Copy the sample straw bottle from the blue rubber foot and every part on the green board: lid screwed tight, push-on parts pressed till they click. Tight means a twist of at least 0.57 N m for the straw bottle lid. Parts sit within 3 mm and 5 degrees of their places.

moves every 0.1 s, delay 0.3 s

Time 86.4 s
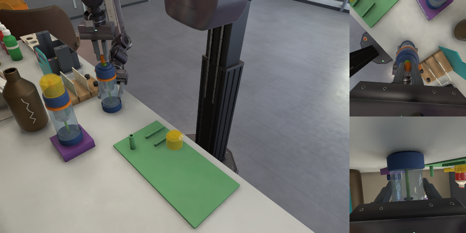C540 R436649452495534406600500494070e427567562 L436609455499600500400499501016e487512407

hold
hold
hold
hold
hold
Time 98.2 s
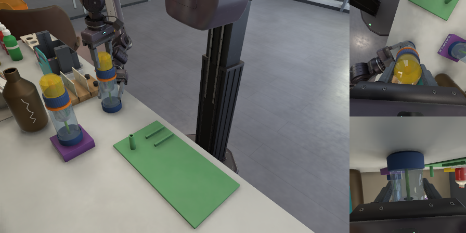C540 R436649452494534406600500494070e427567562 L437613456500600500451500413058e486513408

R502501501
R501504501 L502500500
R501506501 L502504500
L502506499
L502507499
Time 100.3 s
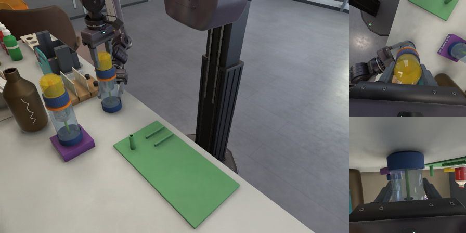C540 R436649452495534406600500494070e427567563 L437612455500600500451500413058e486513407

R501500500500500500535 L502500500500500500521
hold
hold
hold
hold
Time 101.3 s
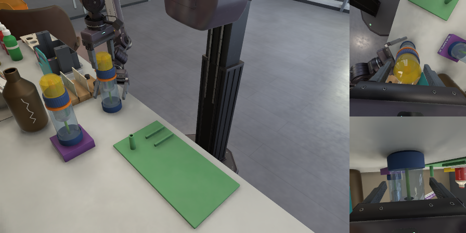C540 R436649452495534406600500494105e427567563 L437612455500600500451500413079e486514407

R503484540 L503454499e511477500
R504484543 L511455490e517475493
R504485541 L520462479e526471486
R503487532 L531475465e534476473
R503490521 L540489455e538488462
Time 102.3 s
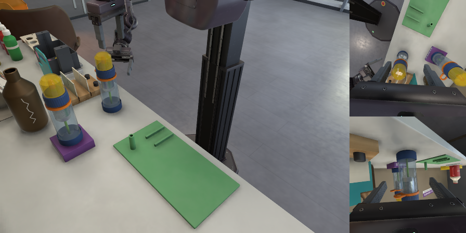C540 R438638481495535406600499494105e437548584 L454585436499600501451500413079e510495390

hold
hold
L501500499
hold
hold
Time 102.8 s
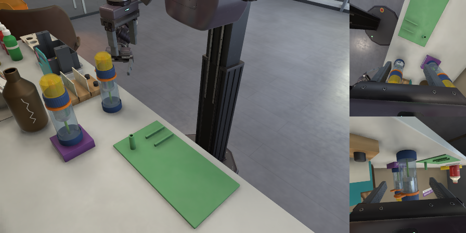C540 R438638481495534406600499494105e437548584 L463584426500600500451500413079e522495382

R503499500
R503498500 L502499499
hold
hold
hold
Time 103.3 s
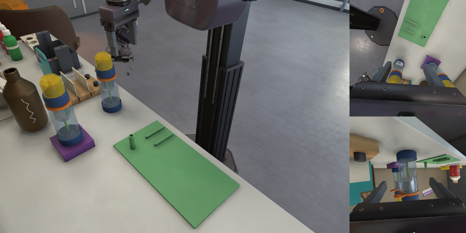C540 R438638481495534406600499494105e437548584 L463584425500600500451500413079e522495382

hold
hold
hold
hold
hold
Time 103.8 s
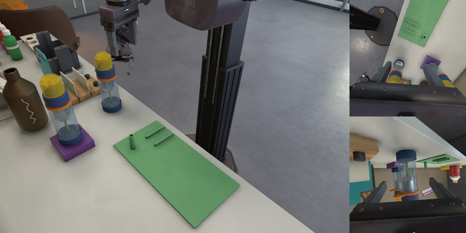C540 R438638481495534406600499494105e437548584 L463584425500600500451500413079e522495382

hold
hold
hold
hold
hold
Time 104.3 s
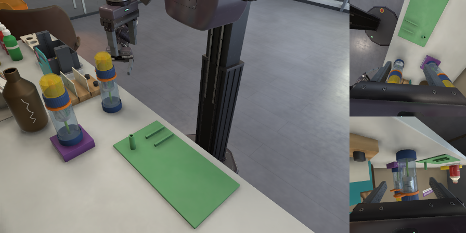C540 R438638481495534406600499494105e437548584 L463584425500600500451500413079e522495382

done
